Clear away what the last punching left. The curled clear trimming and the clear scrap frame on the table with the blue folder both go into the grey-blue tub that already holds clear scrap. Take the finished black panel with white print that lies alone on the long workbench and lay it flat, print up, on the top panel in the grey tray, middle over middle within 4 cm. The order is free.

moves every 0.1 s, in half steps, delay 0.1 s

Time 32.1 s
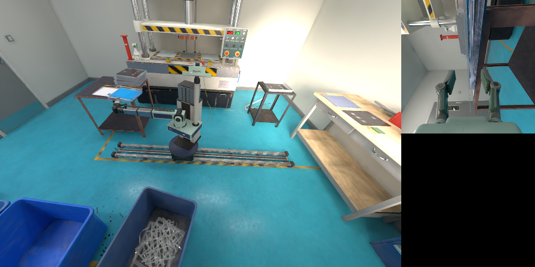C543 R246726641477500597500600500055e284727584

R500500500500500500460
R500500500500500500460
R500500500500500500460
R500500500500500500460
R500500500500500500483
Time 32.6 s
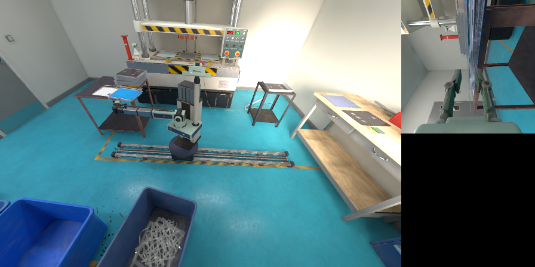C543 R246726641477500597500600500017e284727585

hold
R500484500
R500458500
R499420498504500499500
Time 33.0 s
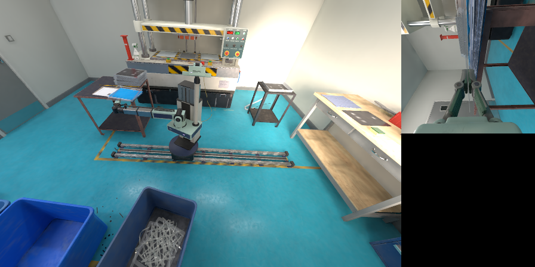C543 R246726641477500597500600500000e284726585

R499384498507498500500
R493364483508494501500
R484360457507488500500
R469384419507478500500
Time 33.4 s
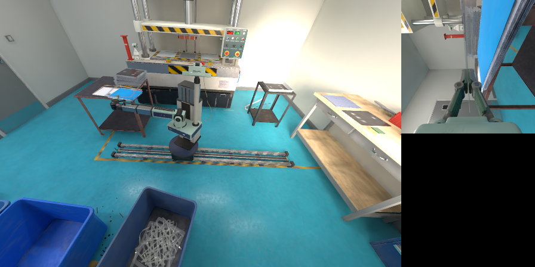C543 R245709641476498597500600502000e284713584

R459422384504468499500
R453460359503462500500
R454486343500458500500
R460496337500458500500
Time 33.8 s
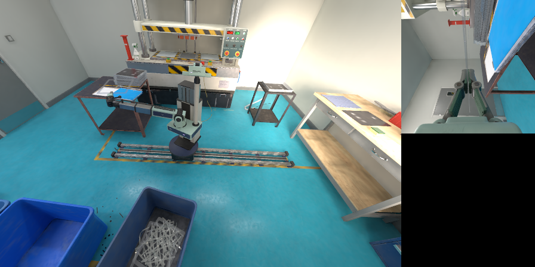C543 R239694624460496592500600504000e286700572

R466502335500458500500
R472504333500458500500
R477504334499458498500
R483504332499458498500
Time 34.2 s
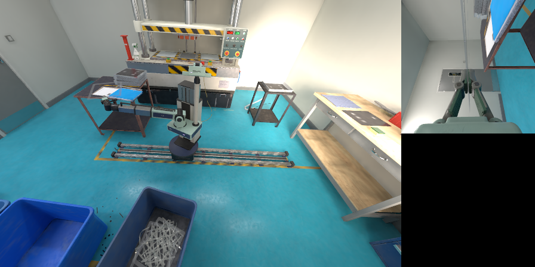C543 R232693596439497579499600503000e291700554

R491504332499458498500
R496506333499458498500
R503508333499460498500
R508510332498460497500
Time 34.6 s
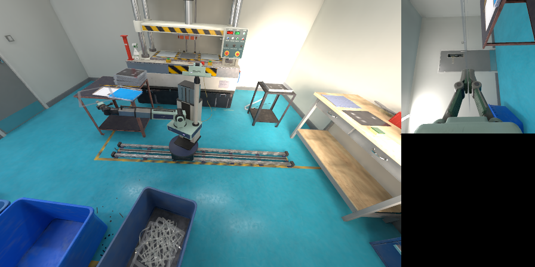C543 R230694567422498562500600502000e298700538

R512512331498462497500
R518514332498462497500
R525516335499462498500
R530518336499464496500
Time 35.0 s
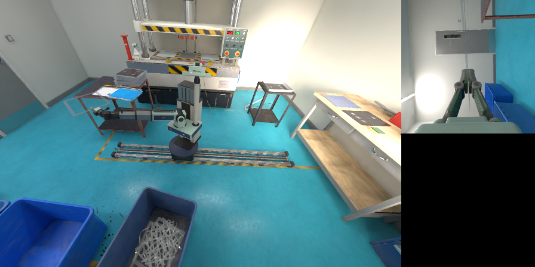C543 R231696538410501543501600501000e306700523

R536518337499464496500
R538520337499466496500
R542522339499466496500
R548524340499466496500
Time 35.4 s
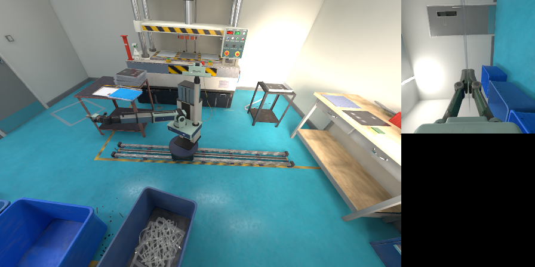C543 R237699510403504523504600500000e314702508

R553526344499466496500
R559528345499468496500
R563530347498470494500
R565532347498470494500
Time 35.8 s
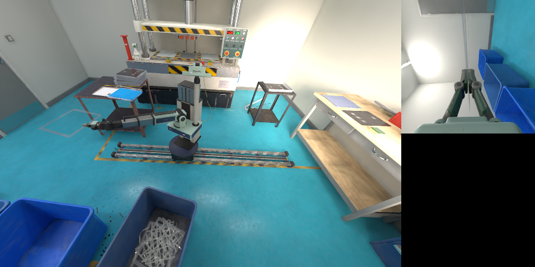C543 R245704483400507503507600501000e323704495

R568534351498470494500
R573538354500470493500
R577538356500472493500
R582540357500472493500
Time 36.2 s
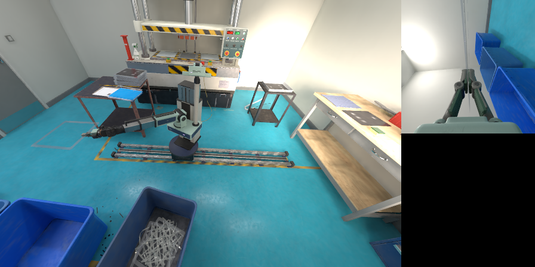C543 R257710457402511486510599501000e332707481

R585540361501472492500
R590542364501472492500
R595540368501472492500
R595538375501474492500
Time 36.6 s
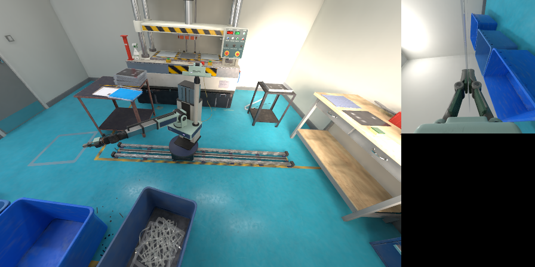C543 R273717430406516469516599504000e344712465

R590534389503476493500
R570526416501480494500
R541516451
hold
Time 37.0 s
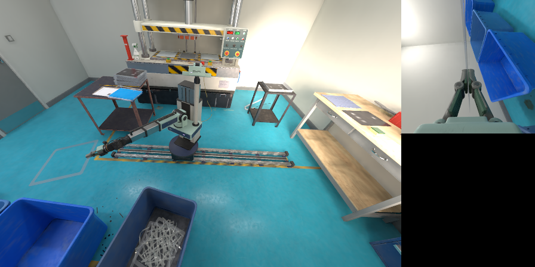C543 R287723413412520457519598507000e353714456

hold
hold
hold
hold
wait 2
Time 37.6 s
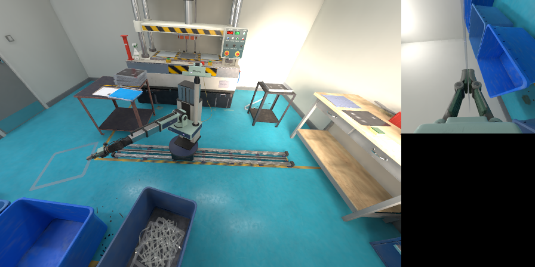C543 R288723411413521456519598507000e353714456

R498500501
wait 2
R528510470500494500500
R559520441500486497500
R589530412502480496500
R607534399503476493500
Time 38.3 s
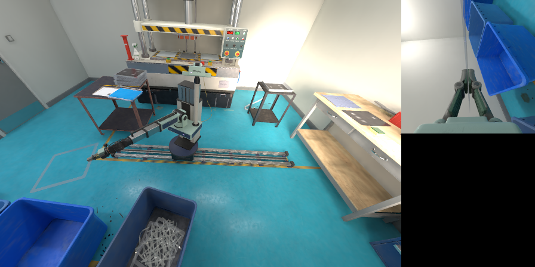C543 R293726405415522452520598509000e358716452

R618538393503474493500
R625538393503472493500
R628538396503472493500
R631540401504472492500
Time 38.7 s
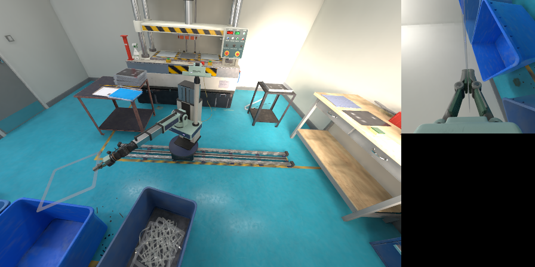C543 R310731390423525442522597513000e367718444

R635540406504474492500
R638538411504474492500
R639538416504474492500
R642538420503472493500
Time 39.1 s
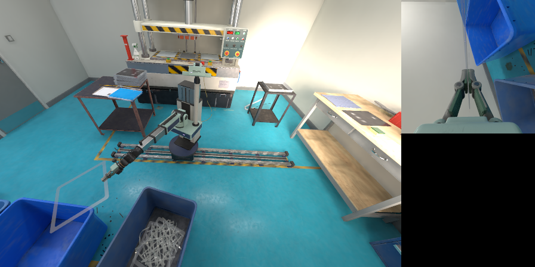C543 R333738373434530431524595519000e381722435

R645538424503472493500
R648538429505472494500
R650538435505474494500
R651536439505474494500
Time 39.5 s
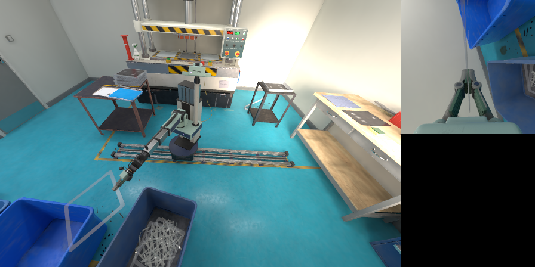C543 R357744359447534422525594525000e396725427

R654536444505474494500
R655538448505472494500
R656540453505472494500
R656544457505472494500
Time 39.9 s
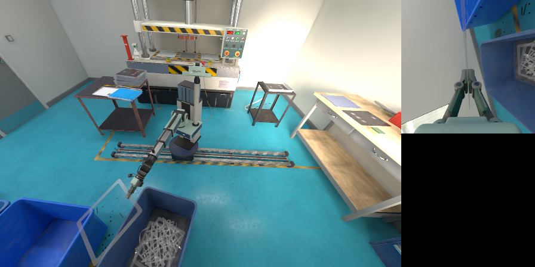C543 R383751349461539417524592532000e411729421

R655550458508474494500
R651560461508474494500
R642576462510474493500
R631592463511474492500
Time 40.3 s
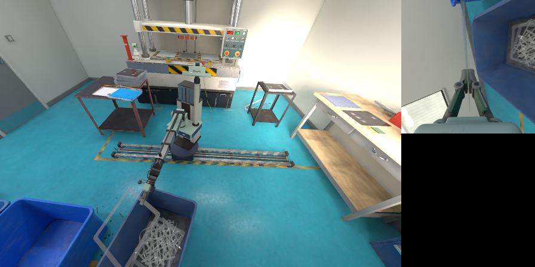C543 R410759342476544413522589539000e427733416

R612612461514474492500
R591628462514476492500
R559644463514480492500
R529654465514484492500
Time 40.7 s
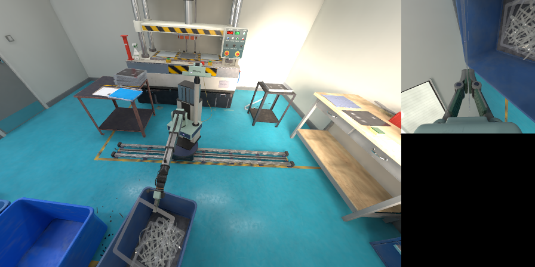C543 R430777335491551414519585549000e437745408

R502660464515488494500
R483660466515490494500
R473658465515492497500
R467658464515494497500
